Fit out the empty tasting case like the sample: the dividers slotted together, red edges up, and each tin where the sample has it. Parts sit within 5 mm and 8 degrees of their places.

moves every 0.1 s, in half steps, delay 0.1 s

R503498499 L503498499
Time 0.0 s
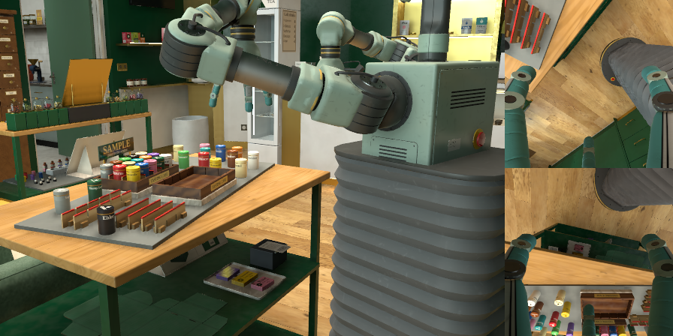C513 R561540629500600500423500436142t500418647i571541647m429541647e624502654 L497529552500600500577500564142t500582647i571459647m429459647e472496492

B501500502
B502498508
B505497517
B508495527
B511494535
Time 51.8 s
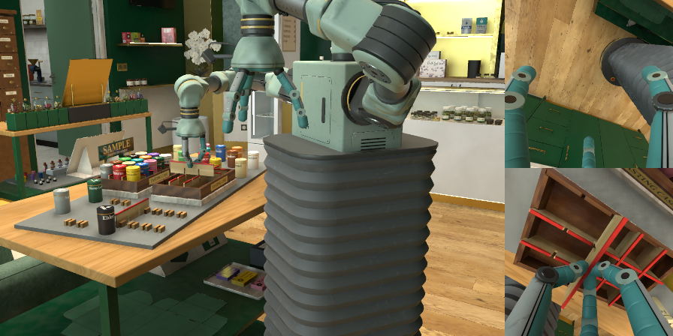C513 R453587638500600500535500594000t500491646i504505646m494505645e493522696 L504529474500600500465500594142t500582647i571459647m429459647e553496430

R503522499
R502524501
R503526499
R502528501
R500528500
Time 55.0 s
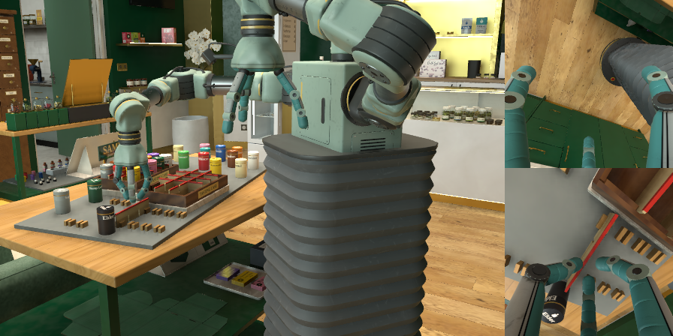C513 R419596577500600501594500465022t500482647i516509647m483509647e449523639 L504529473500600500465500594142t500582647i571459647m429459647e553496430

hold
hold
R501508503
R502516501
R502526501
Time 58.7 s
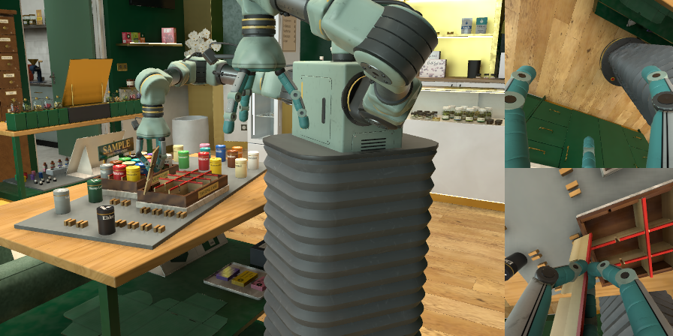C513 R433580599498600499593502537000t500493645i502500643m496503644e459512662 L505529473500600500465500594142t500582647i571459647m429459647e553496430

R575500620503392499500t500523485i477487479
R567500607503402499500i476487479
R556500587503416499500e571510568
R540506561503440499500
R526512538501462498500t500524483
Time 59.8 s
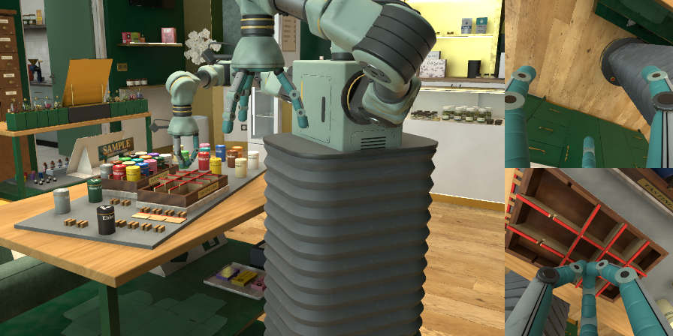C513 R449583626500600500535500594000t500491647i505501644m494504646e482516688 L504529474500600500465500594142t500582647i571459647m429459647e553496430

R498498485t500500498i504502501m499499499
R492498466t500496499i507503501m495502500
R482500431t500494500i509504502m493504501
R472498397i506504502
R463500365t500498501m497502501
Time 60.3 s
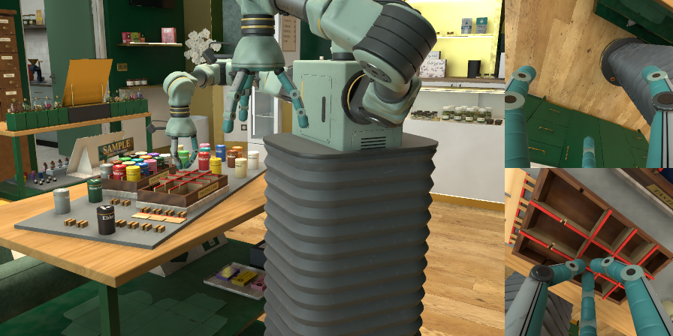C513 R447583620500600500535500594012t500485646i512505646m487506646e477515684 L504529474500600500465500594142t500582647i571459647m429459647e553496430

R460508349i500501500m500501500e393480366
R459528343499500502500t500501500
R461552349m501500500
R467576370
R473588399
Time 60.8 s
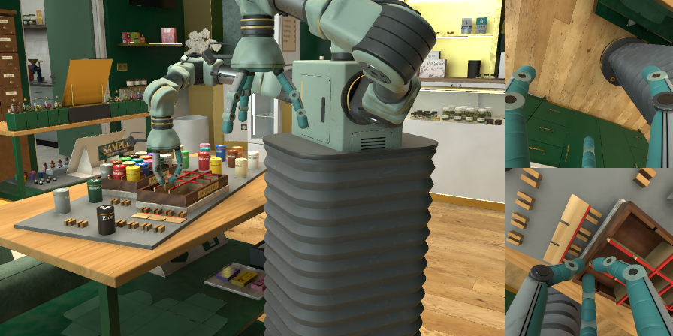C513 R438589588500600501535499594014t500485647i513506646m486507647e457512657 L504529473500600500465500594142t500582647i571459647m429459647e553496430

R484578438t500501500i499501500m501500500
R493558468
R499530491m501500500
R502512501
hold
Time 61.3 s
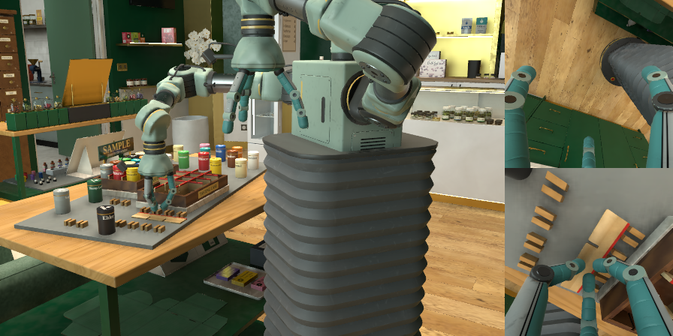C513 R435602577500600500535500594013t500486647i513507646m487507647e450521642 L504529473500600500465500594142t500582647i571459647m429459647e553496430

hold
hold
R501510503
R501520504
R501528504
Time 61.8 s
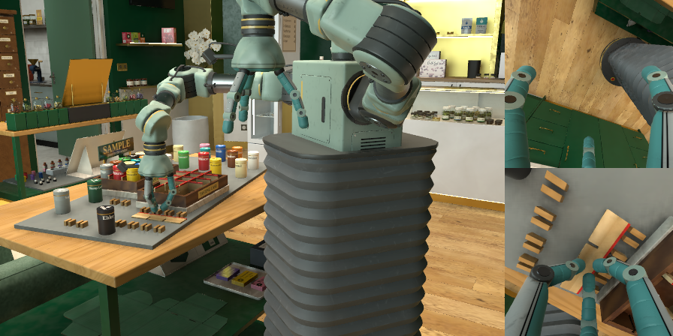C513 R435603577499600500535500594013t500486647i513507646m488507647e450521643 L504529473500600500465500594142t500582647i571459647m429459647e553496430

R501526503
R502522501
R500516500
R501510498
R497506495
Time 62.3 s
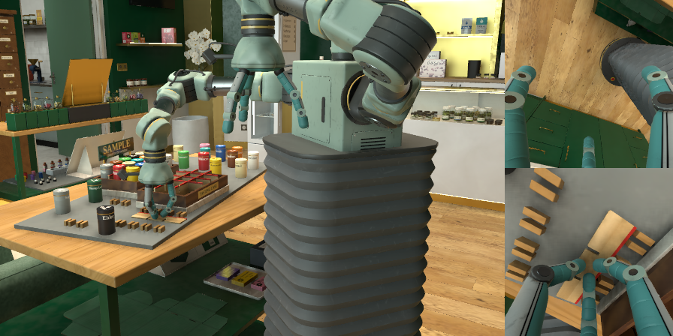C513 R435608577499600500535500594012t500486646i513507646m488507646e450525642 L505529474500600500465500594142t500582647i571459647m429459647e553496430

R495506488
R491506481
R489506476i500499501
R488506473
R489506476i500499500m500493500
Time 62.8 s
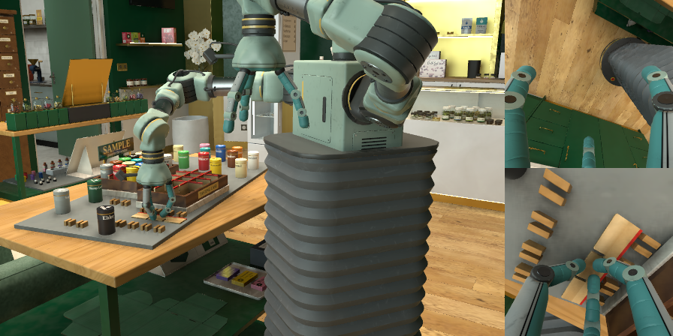C513 R434608575500600500535500594015t500486647i512507647m489515647e449525639 L505529474500600500465500594142t500582647i571459647m429459647e553496430

R493506481m500491500
R495502488m499490500
R498498493m499488500
R499488497m498488500
R502480501i500501500m497490500
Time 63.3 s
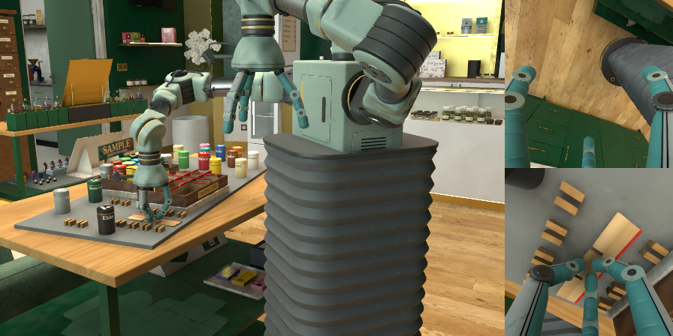C513 R433608571500600501535500594011t500486647i512506646m490507646e448525636 L504529474500600500465500594142t500582647i571459647m429459647e553496430

R502478501m498496500
Rm500503500
Rm501506500
hold
R501498503
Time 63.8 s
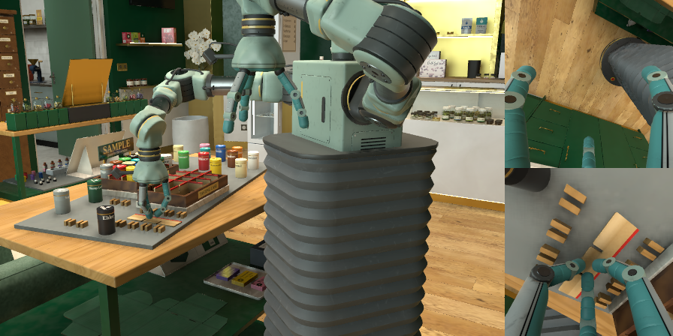C513 R433606571499600500535500594011t500486647i512507646m488506646e448523636 L505529474500600500465500594142t500582647i571459647m429459647e553496430

hold
hold
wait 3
R501484503500508500500t500491500i508504500m492504500
R499472502500520500500t500483500i515508500m485509500
R499468502500544500500t500477500i521512500m479512500
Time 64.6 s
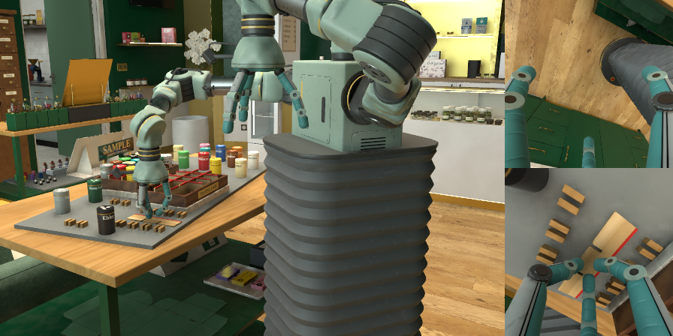C513 R433605571500600500537500593020t500481647i516509646m485509646e448523636 L504529474500600500465500594142t500582647i571459647m429459647e553496430

R500476500500564500500t500480500i519511500m481511500
R500486500500586500500
R500494500500600500500
R499496502500608500500t500498500
R499498502499610502500
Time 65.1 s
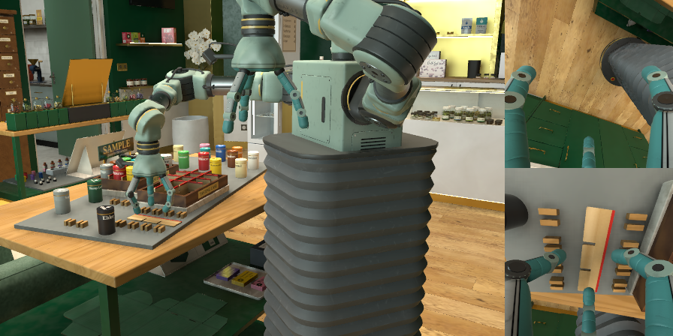C513 R432601571500600500579500561068t500458647i537521646m464521646e448523637 L504529474500600500465500594142t500582647i571459647m429459647e553496430

R499498502499610502500
R500498500499612502500e499518496
R500498500500612500500
R500496500498612499500
R500498500498610499500
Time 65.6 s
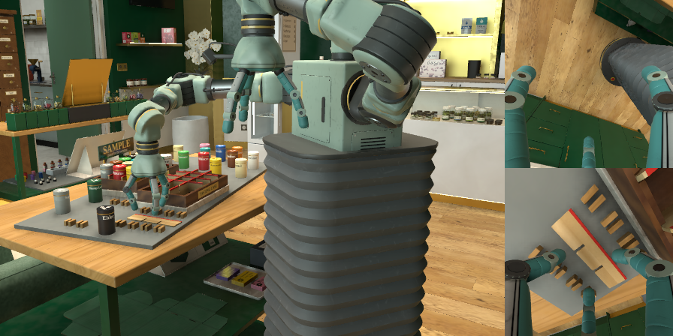C513 R432601571499600501599501485069t500457647i537521646m463521646e449527638 L504529474500600500465500594142t500582647i571459647m429459647e553496430

R501498503498610499500
R500498500500610500500
R499498502500612500500
R500498500500612500500
R500498500500612500500
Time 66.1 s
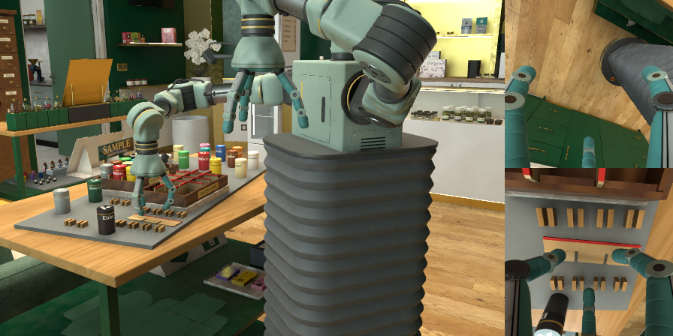C513 R431601571500600500558500419069t500457647i537521646m463521646e449532639 L504529474500600500465500594142t500582647i571459647m429459647e553496430

R500498500500610500500
R500498500500608500500
R500498500499602502500
R500498500499590502500
R501504503500570500500
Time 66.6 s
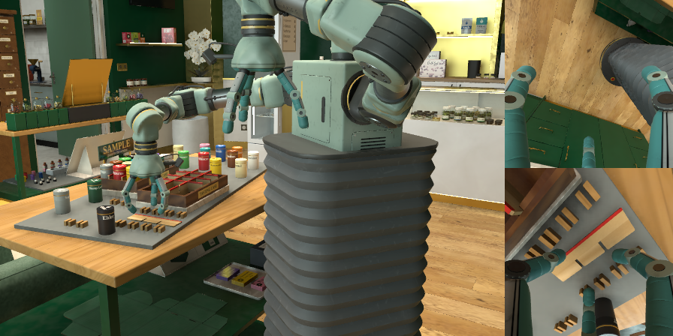C513 R431601571500600500484500401069t500457647i537521646m463521646e450538639 L504529474500600500465500594142t500582647i571459647m429459647e553496430

R501508503500548500500
hold
hold
hold
R502498501
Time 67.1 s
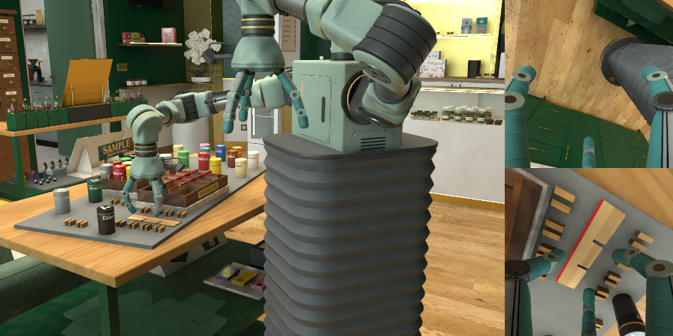C513 R431603571500600500458500409069t500457647i537521646m463521646e450541639 L504529474500600500465500594142t500582647i571459647m429459647e553496430

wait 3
R502506501
R502514501
R502524501500502500500
R502526501
R502524501
R502520501
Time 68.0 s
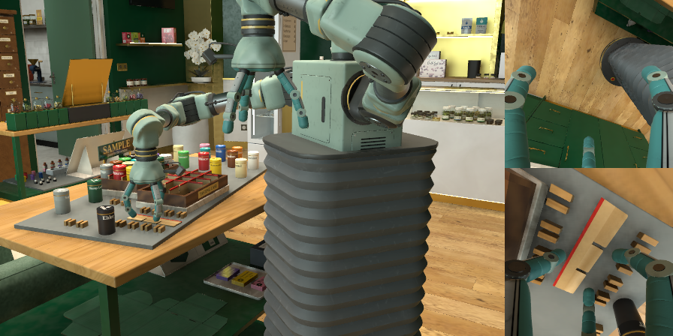C513 R431606571500600500458500409069t500457647i537521646m463521646e451543638 L504529474500600500465500594142t500582647i571459647m429459647e553496430

R501518503
R501514503
R501508503
Ri500501501
hold
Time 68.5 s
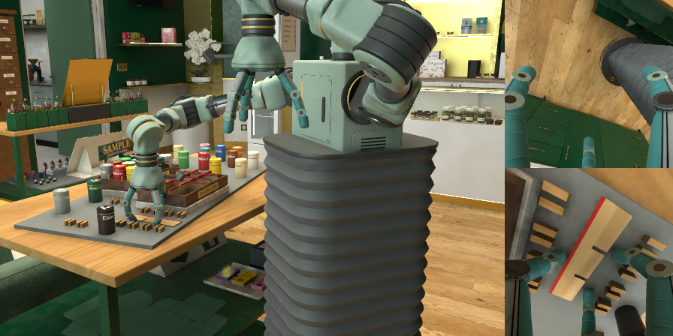C513 R431609571500600500457500410069t500457647i537521646m463521646e451545638 L505529474500600500465500594142t500582647i571459647m429459647e553496430

hold
Rt500505500i496498501m504498501
hold
Rm504498500
Rt500505500i495498500m505498500
Rt500505500
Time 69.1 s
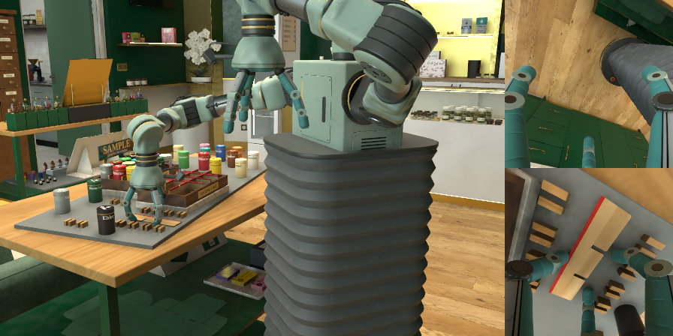C513 R431609570500600500457499409066t500461647i537520647m463520647e451545638 L505529473500600500465500594142t500582647i571459647m429459647e553496430

Rt500506500m505498500
Ri495498500m505498500
Rt500506500
Rt500507500m505497500
Ri499500500m505497500
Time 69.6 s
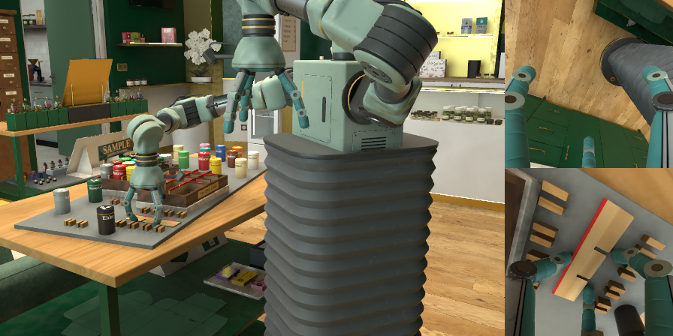C513 R431609570500600500457500410061t500466647i537520647m466519647e451545638 L505529473500600500465500594142t500582647i571459647m429459647e553496430

Rt500507499m505497500
Rt500508499m505497500
Rt500503499
Rm505497499
Rm506496499
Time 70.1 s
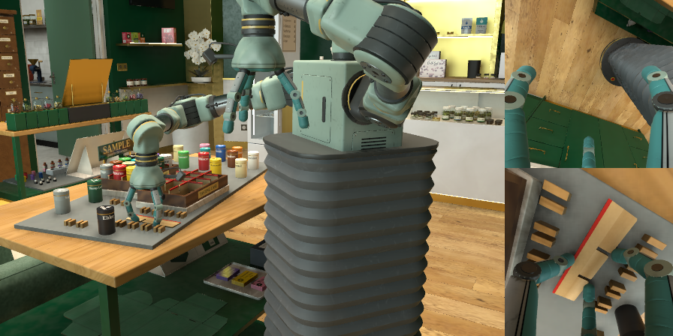C513 R431609571499600500457500410056t500469647i537520647m470517647e451545638 L505529474500600500465500594142t500582647i571459647m429459647e553496430

hold
Ri499501500
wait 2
Ri498500500m502499499
Rt500506498i492497499m508495498
Rt500507498i491497499
R503506503i492496499m507495498
R503500503500500500500i493497499m506495498
R503496503t500506498i496498499m507494497
